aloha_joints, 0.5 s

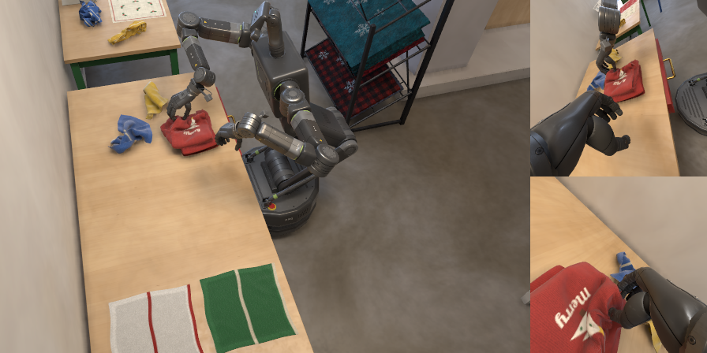R joints 112 17 -99 113 54 -81 95, 498 32 880, 13 1 -99, 98 12 13, 25, tips 15 27 124, 21 67 125, 4 67 125, -12 68 122, -28 70 109. L joints 97 93 -60 122 123 -80 -28, 344 322 977, 0 0 -100, -47 88 0, 40, tips 15 -19 124, 21 -75 126, 4 -74 125, -13 -75 122, -28 -77 109. Torso joints 174. Base. Camera 690 1542 2383, -24 -57 -78, -95 31 6
[1.687, 1.621, -1.042, 2.132, 2.142, -1.389, -0.482, 0.42, 0.015, -0.019, 0.124, 0.021, -0.075, 0.126, 0.004, -0.074, 0.125, -0.013, -0.075, 0.122, -0.028, -0.077, 0.109, 1.963, 0.296, -1.735, 1.969, 0.940, -1.417, 1.656, 0.26, 0.015, 0.027, 0.124, 0.021, 0.067, 0.125, 0.004, 0.067, 0.125, -0.012, 0.068, 0.122, -0.028, 0.070, 0.109, 0.174, 0.000, 0.000, 0.000]

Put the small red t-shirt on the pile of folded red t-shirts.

[1.625, 1.466, -1.089, 2.089, 2.097, -1.321, -0.564, 0.45, 0.015, -0.018, 0.124, 0.021, -0.075, 0.126, 0.004, -0.075, 0.125, -0.013, -0.076, 0.122, -0.028, -0.078, 0.109, 2.002, 0.462, -1.670, 1.945, 1.129, -1.180, 1.202, 0.32, 0.015, 0.025, 0.124, 0.021, 0.069, 0.125, 0.004, 0.069, 0.125, -0.012, 0.070, 0.122, -0.028, 0.073, 0.109, 0.175, 0.000, 0.000, 0.000]
